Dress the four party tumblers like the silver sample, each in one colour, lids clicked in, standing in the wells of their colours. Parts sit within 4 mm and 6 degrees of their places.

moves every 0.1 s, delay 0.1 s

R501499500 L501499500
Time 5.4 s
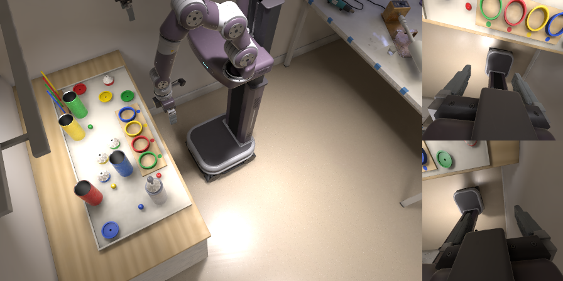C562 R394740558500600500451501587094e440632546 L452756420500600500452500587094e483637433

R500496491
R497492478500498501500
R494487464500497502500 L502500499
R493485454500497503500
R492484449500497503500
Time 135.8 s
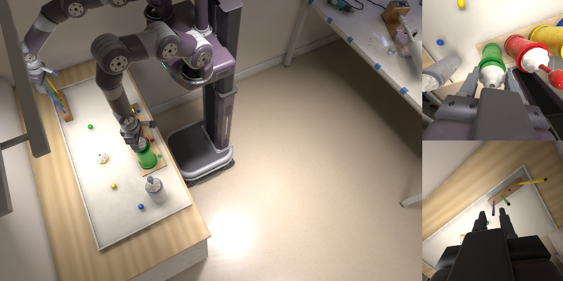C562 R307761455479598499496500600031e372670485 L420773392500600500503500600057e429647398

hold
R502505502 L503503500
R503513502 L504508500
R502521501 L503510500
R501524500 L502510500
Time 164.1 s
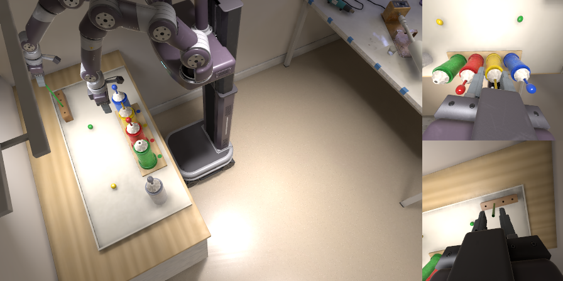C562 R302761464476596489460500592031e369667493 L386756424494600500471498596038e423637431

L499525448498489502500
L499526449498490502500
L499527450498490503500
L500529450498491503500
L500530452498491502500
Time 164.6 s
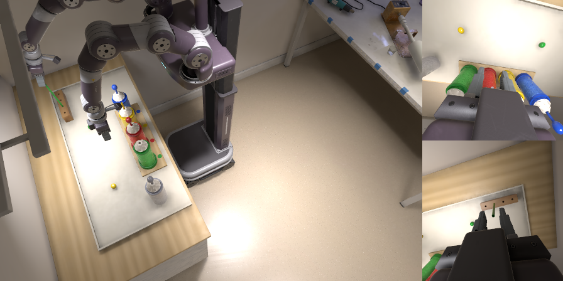C562 R302761464476596489460500592031e369666493 L385770397490599497453498588038e420649414

L499532453498492502500
L499533454497493503500
L499535455497493503500
L499537457497494502500
L500540461498495502500
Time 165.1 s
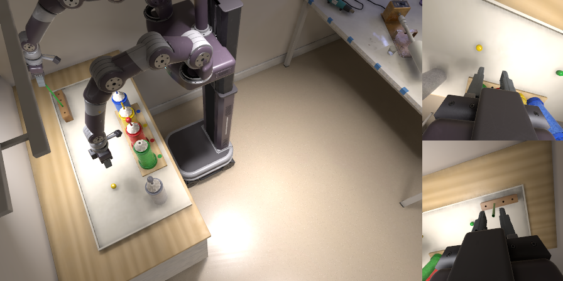C562 R302761464476596489460500592031e369666493 L384787373488599492442499581038e421668398

L500542464498496502500
L500539473498497501500
L500533484498498501500
L500524493
L500516498
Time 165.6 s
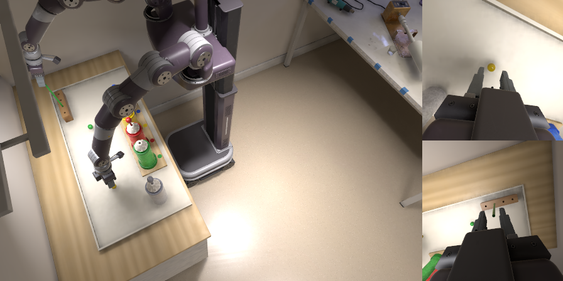C562 R302761464476596489460500592031e369666493 L383807359487599490437500578038e424692391

L501509501
L500504501
hold
hold
L501499501
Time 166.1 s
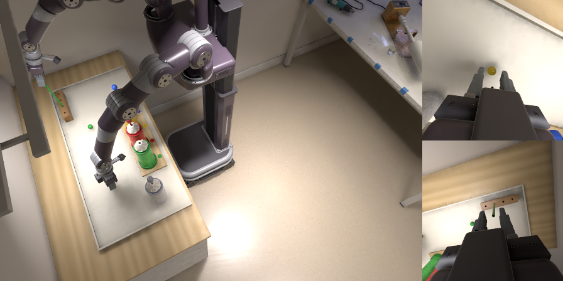C562 R302761464476596489460500592031e369666493 L383811358487598489437500578038e424699391

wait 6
L500499502
hold
L501499501
hold
L501501501
L501507501
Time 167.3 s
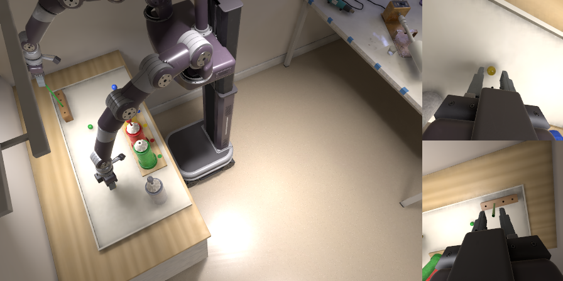C562 R302761464476596489461500592031e369666493 L383811359486598489437500578038e424699391

L502513502
L502517501
L501518501
L501515501
L501509501
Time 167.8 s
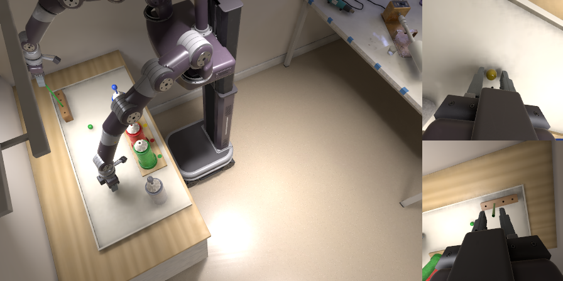C562 R302761464476596489461500592031e369666493 L383819359487599489437500578038e426707393

hold
hold
hold
L501499501500499500481
hold
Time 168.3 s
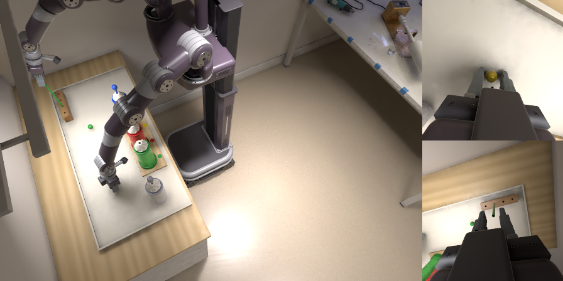C562 R302761464476596489461500592031e369666493 L383821359487598489437500578038e427711393

hold
hold
hold
L501488501500501500493
L502472502500501500504
L502457507500501500500e488446494
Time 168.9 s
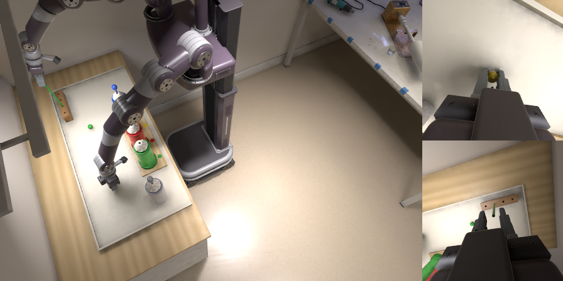C562 R302761464476597490461500592031e369666493 L383818359486598489437500578023e426709393

L503450514500502500500
L504447522500503500500
L505448527501504499500
L506451532501505499500
L506454534501506499500
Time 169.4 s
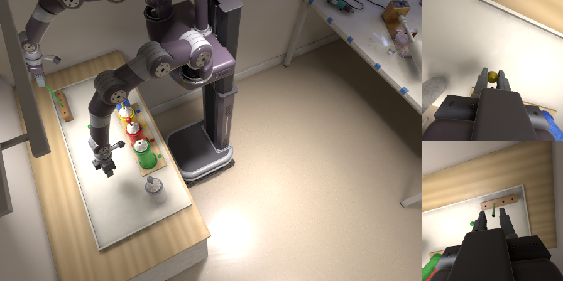C562 R302761464476597490461500592031e369666493 L385793368485598489441500581023e421678394

L507457537501507499500
L508458540500508499500
L508460542500508500500
L508462543501509500500
L508463544501510499500
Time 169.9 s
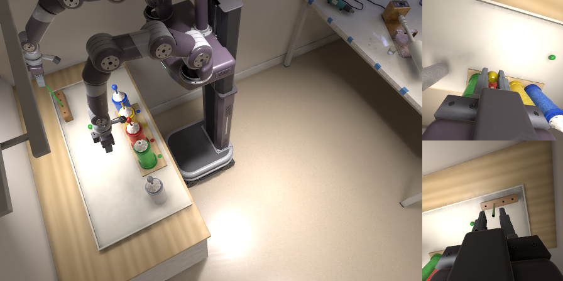C562 R302761464476597490461500592031e369667493 L388771388484598491452500588023e422653405

L508465546501511499500
L508466547500512499500
L508469549500512499500
L508471550501513500500
L509474552501514500500
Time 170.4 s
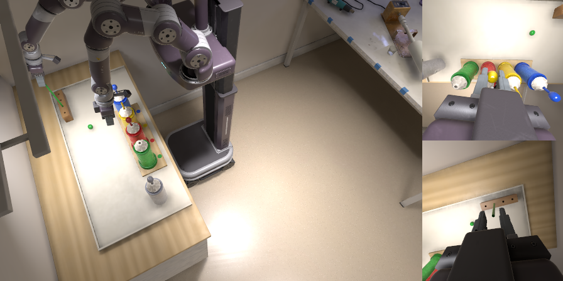C562 R302761464476597490461500592031e369667493 L392754412483598494471501596023e427635422

L509479550501515499500
L509486546500514499500
L506493535501511500500
L504499522501507500500
L503504511
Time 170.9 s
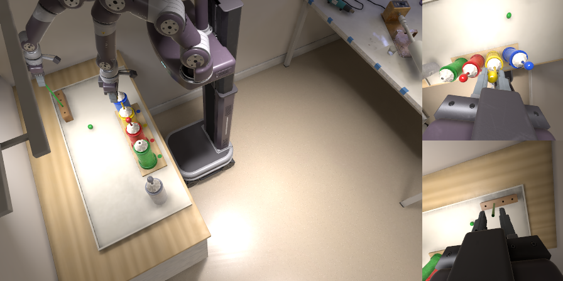C562 R302761464476596489461500592031e369667493 L395746434482598498493500600023e433626436

L502506506500502500500
L502507503
L502508502
L501506501
L501503500
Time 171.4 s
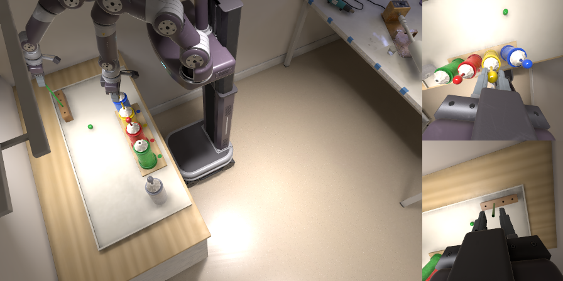C562 R302761464476596489460500592031e369667493 L395750436483599499495500600023e431628438

L501501500
hold
hold
R502505500 L504504500
R502513500500501500500 L506508500
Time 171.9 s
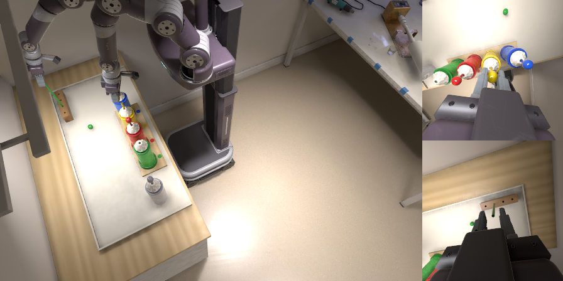C562 R302761464476596489460500592031e369667493 L395751436483598499495500600023e430629438

R502521501 L507510500
R501523500e498511499 L507510501e500510500
R501520500e498509499 L505510501e502511500
R502513500e498508499 L503508501e502510500
R501506500 L502507500e500509500
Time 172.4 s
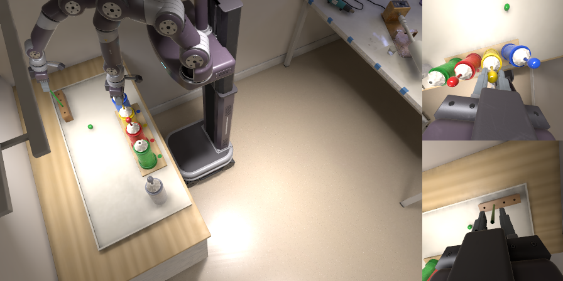C562 R302771464476596490461500592031e367674493 L398757436483598499495500600023e429633437

L502508500
Re500502500 L502508500e500509500
L501507500
hold
L501501501
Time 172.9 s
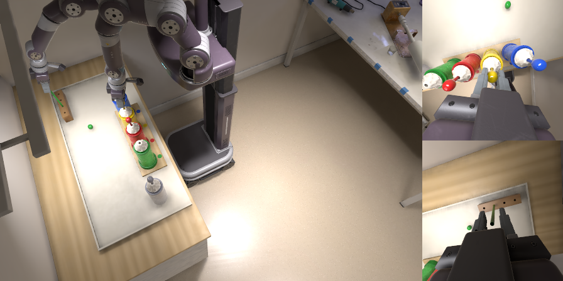C562 R302773464476597490461500592031e367676493 L398761436483598499495500600023e429638437

L502500501
hold
hold
R501499500500500500477e500501500 L501500500500500500511e503503500
hold
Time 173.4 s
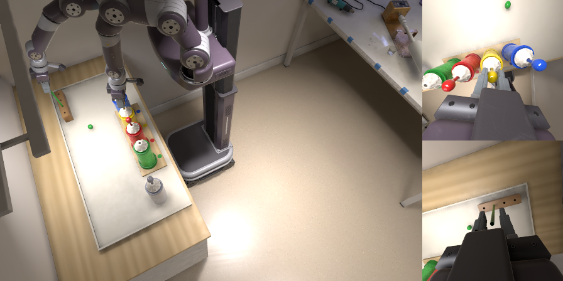C562 R302773464476597490461500592031e367676493 L398761436483598499495500600024e429638437

R502498500
R502498500500500500497
hold
hold
R501496500 L501497500
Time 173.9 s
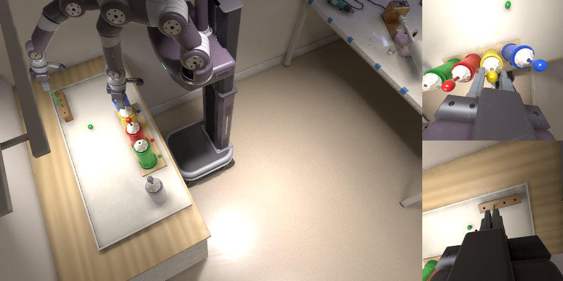C562 R302773464476597490461500592007e367676493 L398761436483598499495500600034e430638437

R501483500 L502485500
R501470500 L503472499500499500500
R502464500 L507465492500497500500
R504466499 L512465483500494500500
R508474495500498501500 L518467471500489500500
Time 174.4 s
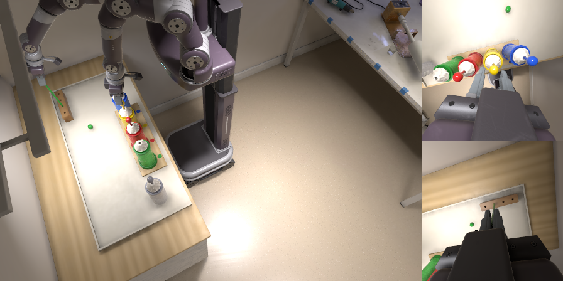C562 R302761464476596489461501592007e368668493 L399750434482598499492500600034e436631437

R514479490499497503500 L524469462500485500500
R525478483498495505500 L527474456500483500500
R535473476497493506500 L529478453500481499500
R540472472497492507500 L530481453499480499500
R542473471497491506500 L530484453499480499540
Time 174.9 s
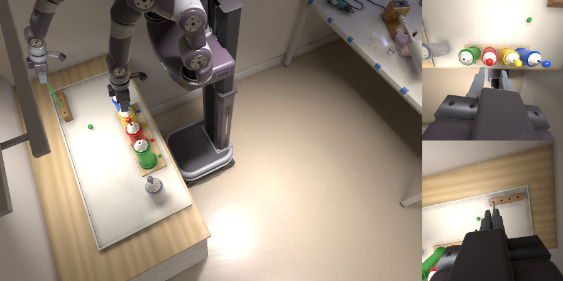C562 R313749456470594484454500589007e375651491 L411736413483598495465499594034e452620429

R543474471497490505500 L530487454499480499540
R543475471496490504500 L528489455499480499540
R543477471497490504500 L528490454499480500530
R543477470497489503500 L529491453499480500500
R544477470497489502500 L530493452499480499500
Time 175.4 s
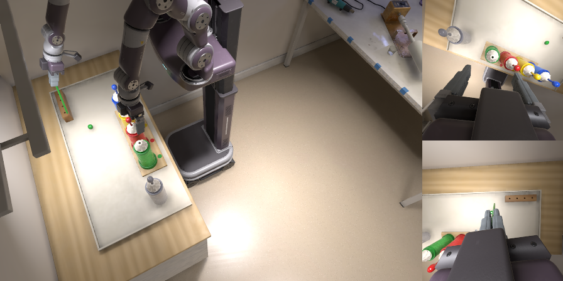C562 R335736442464589473439499579007e391634487 L426730390486598489435499576094e463616422

R545477470498488502500 L531494451499479499500
R546479470499488501500 L532496450499480499500
R546479469499488501500 L533498450499481499500
R547479469499488500500 L532501450499483499500
R547480470500488499500 L531504452499484499500
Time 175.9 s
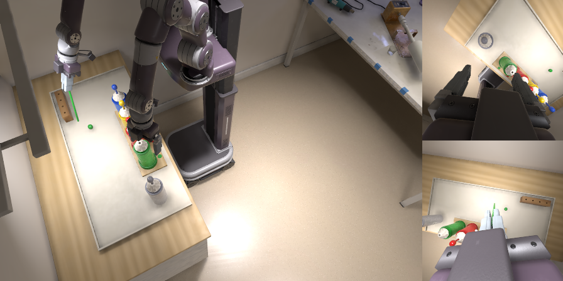C562 R358725426468587463424499565007e405625484 L442728364491599486413499549094e468617412

R548481470501487499500 L527509458499486499500
R547482470501487499500 L522512467499490499500
R547483471502487498500 L514512479499494500500
R547483472503487497500 L508511490499497500500
R548484472504487497500 L504510497
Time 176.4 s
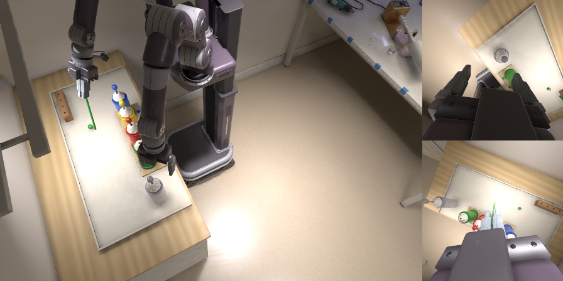C562 R382716411478589460411499547007e418620482 L453733346494599485405499532094e471623399

R548485472504488497500 L501509501
R549488471505488497500 L500506502
R549489471506488497500
R549494471508487497500 L501499501
R547498473508488498500
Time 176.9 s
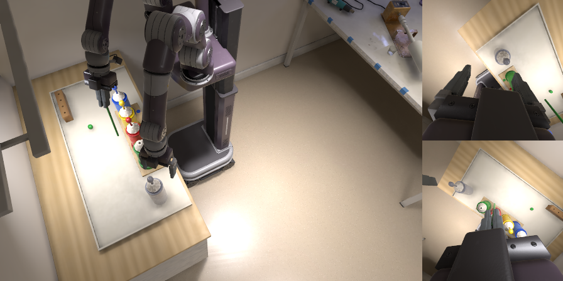C562 R407709396490593465404500526007e427622476 L453737346494599484405500532094e470626396

R537503479506491498500
R526508487505494498500
R515511493503496499500 L500499502
R508513497
R504512500500499500500
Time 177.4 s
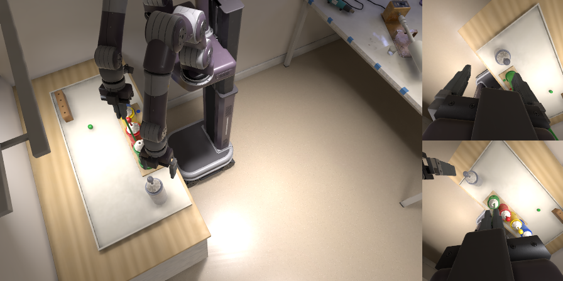C562 R422713388496597474401500514007e432629466 L453737346494599484405500532094e470625396

R502510501
hold
R501502502
hold
R501500502
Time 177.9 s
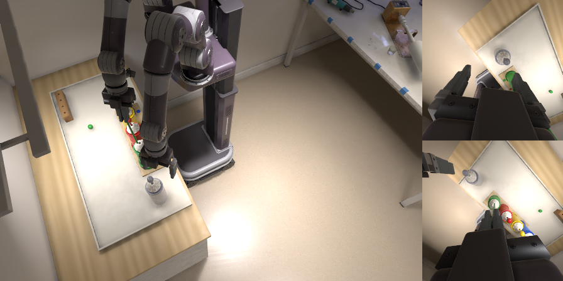C562 R423717387496597474401500513007e432631464 L453737346494599484405500532094e470626396

hold
hold
R500499501
hold
L500499502
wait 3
R503501507
R505504511
R505505509
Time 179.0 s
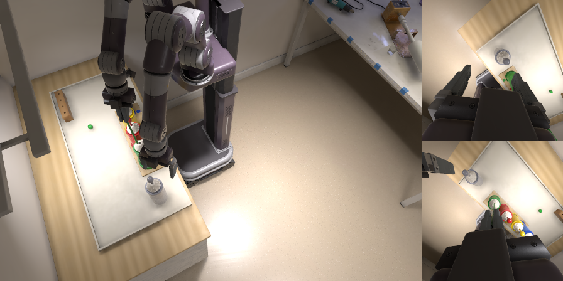C562 R423718388496597474401500513007e433631465 L453737346494599484405500532094e470626396

R502506504
R500508502 L500499502
R500509501
R500506502
hold
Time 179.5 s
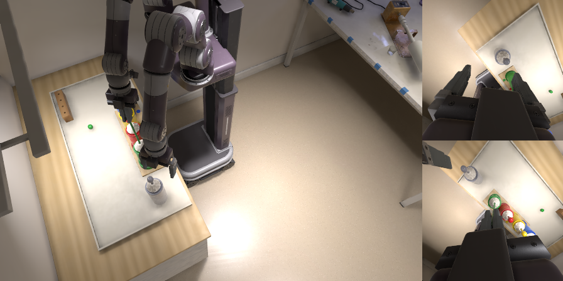C562 R424722390496597474401500514007e433631464 L453737346494599484405500532094e470626396

R501499502
hold
hold
hold
R500499502
R499499503
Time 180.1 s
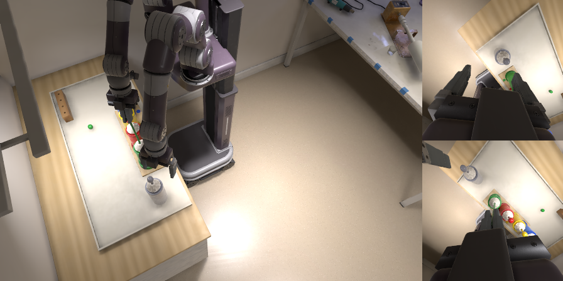C562 R424722390496597474401500514007e433631464 L453737346494599484405500532094e470626396

hold
R500499503
hold
hold
hold
R500509502
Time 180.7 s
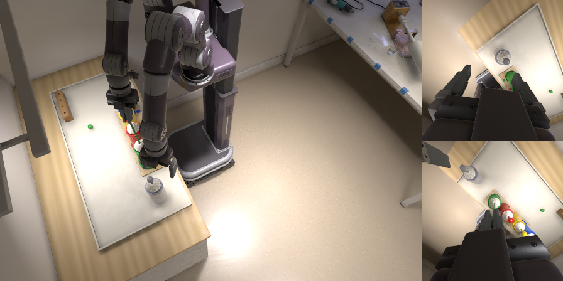C562 R424722390496596474401500514007e433631465 L453737346494599484405500532094e470626396

R500521502
R501534502
R501542502
R501546502
R501558506502500499507
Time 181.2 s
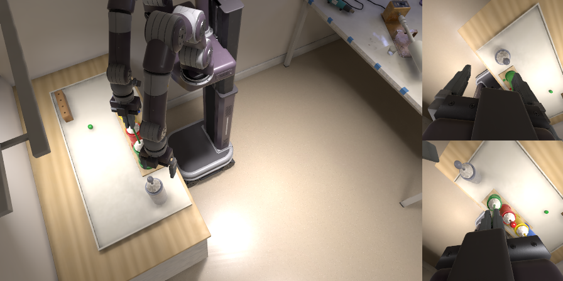C562 R423733389496596473401500514007e432636460 L453737346494599484405500532094e470625396

R499498499500500500500 L499500499
hold
hold
hold
hold
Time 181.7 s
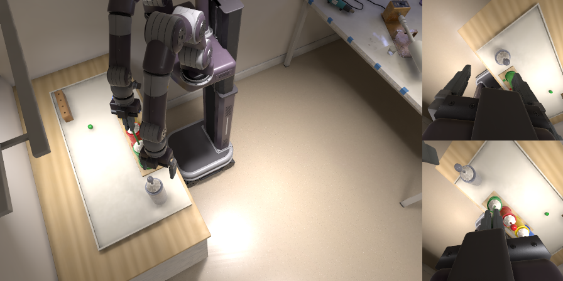C562 R423734388496596472401499514007e432637460 L453737345494599484405500532094e470626396

hold
hold
hold
R500498500
R500496502
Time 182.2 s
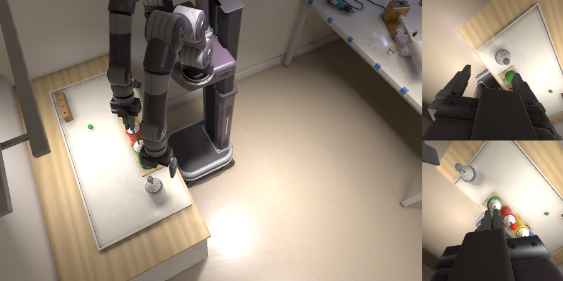C562 R423733388495596472401499514007e432637460 L453737346494599484405500532094e470625396

R500496503
R500497504
R500499503500500500500
R500499502
hold
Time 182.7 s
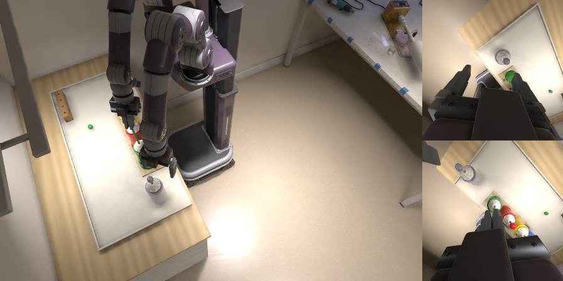C562 R423732389496596472401500514007e432636461 L453737346494599484405500532094e470625396

hold
hold
R501499503
R502498504500500500500
hold
